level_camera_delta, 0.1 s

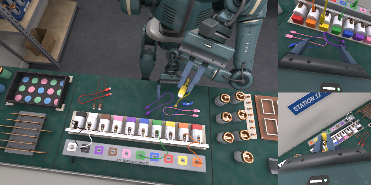R 119 365 153, -36 64 -68, -88 1 48, 15. L 150 736 246, -3 62 -79, -100 1 5, 100. Base. Camera 825, -1 94 34, 100 1 0

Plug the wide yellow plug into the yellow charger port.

R520505495500494500485 L530494495499494500500
